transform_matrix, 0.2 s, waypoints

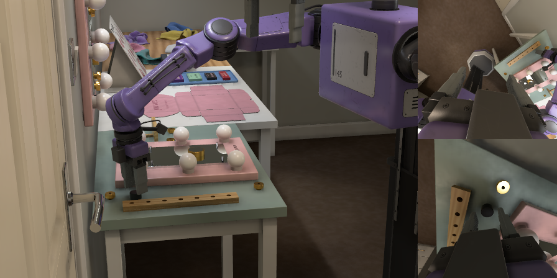R 632 -175 34, -8 -3 -100, 33 -94 0, 47. L 420 180 454, 0 0 -100, 46 -89 0, 94. Base. Camera 968 1364 662, -31 -90 -31, -94 33 -2
right matrix: 0.940 0.331 -0.077 0.632 0.330 -0.944 -0.031 -0.175 -0.083 0.004 -0.997 0.034; gripper: 0.047
left matrix: 0.886 0.463 0.001 0.420 0.463 -0.886 -0.002 0.180 0.000 0.003 -1.000 0.454; gripper: 0.094
base: 0.000 0.000 0.000

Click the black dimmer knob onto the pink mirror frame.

right matrix: 0.940 0.332 -0.074 0.632 0.331 -0.943 -0.031 -0.175 -0.080 0.005 -0.997 0.017
left matrix: 0.886 0.463 0.002 0.420 0.463 -0.886 -0.003 0.180 0.000 0.003 -1.000 0.454
